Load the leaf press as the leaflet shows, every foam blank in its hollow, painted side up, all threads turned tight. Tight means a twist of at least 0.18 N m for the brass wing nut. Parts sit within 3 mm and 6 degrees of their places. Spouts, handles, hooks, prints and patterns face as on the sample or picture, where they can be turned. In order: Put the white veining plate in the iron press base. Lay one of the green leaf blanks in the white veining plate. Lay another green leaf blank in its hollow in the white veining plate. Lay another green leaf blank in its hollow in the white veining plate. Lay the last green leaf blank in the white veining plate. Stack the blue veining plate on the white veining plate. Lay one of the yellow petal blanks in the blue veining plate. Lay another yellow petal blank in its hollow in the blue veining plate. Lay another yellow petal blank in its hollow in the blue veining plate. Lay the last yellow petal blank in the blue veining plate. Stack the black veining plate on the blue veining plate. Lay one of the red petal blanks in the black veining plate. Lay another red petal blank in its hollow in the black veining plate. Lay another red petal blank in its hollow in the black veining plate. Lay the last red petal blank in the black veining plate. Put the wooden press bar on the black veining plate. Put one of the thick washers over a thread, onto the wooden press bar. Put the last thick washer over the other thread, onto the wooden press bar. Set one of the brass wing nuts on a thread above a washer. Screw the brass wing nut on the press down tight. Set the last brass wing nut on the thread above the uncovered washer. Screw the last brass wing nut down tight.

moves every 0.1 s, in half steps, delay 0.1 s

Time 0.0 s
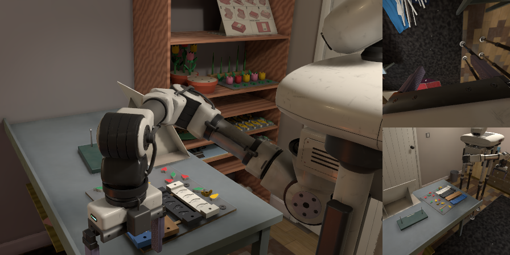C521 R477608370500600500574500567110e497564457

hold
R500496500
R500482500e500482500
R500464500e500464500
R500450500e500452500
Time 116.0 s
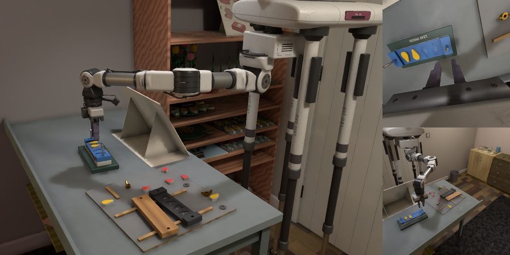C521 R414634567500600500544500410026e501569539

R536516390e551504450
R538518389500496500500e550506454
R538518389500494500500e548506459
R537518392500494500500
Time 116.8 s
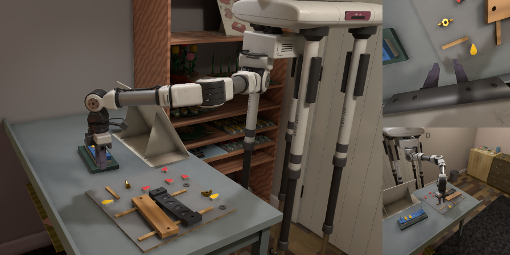C521 R428642525499600501550501413034e518572525

R533554407500496498500
R526564423498496500500
R517564451498496500500
R508552475
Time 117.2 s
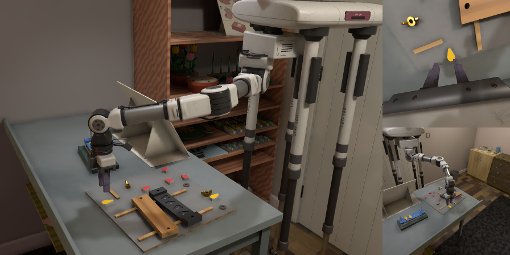C521 R435655506500600501552501415034e523581522

R502530491
hold
hold
hold
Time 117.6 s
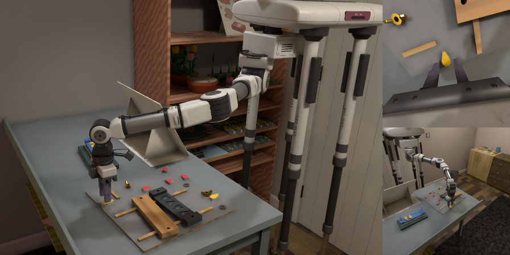C521 R435659505500600500553500415034e523583522

R500500500
R500502500e498496500
R500514500e499498502
R500524502500500500497
R499528502
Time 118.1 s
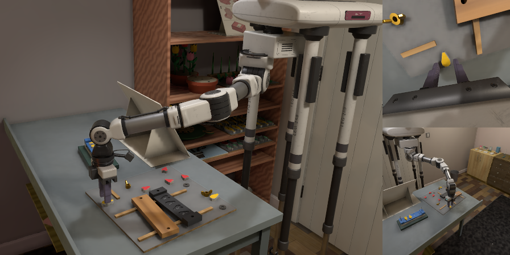C521 R435661505500600500553500415034e522583522

R498524500
hold
hold
R502500500500500500497
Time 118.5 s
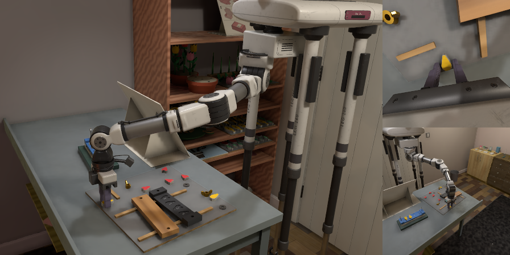C521 R435665505500600500553500415031e522585523

hold
R500500500500500500497
hold
R500500500500500500497
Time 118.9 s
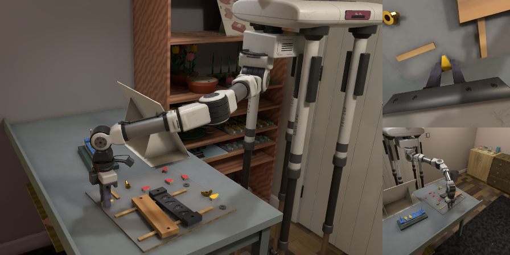C521 R435665505500600500553500415025e522585523

hold
R500500500500500500497
R500498500
R500480500500496500497
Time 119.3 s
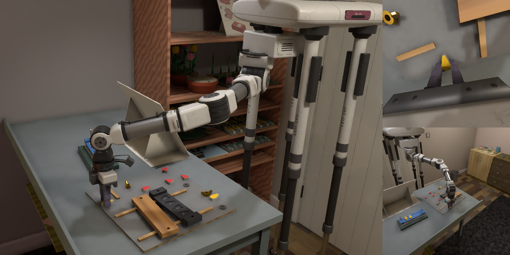C521 R435664505500600500553500415021e522585523

R500460502500492500500
R498446507500480500497
R495446512500468500500
R493448520500460500497e500466498
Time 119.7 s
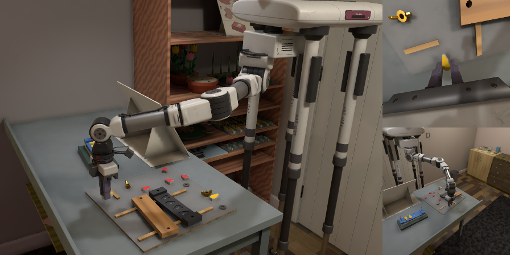C521 R435656506500600500561500421019e523582522

R492454527500460500500e500466500
R492458533500460500497e494470501
R489462538500460500500
R489470540500462500497
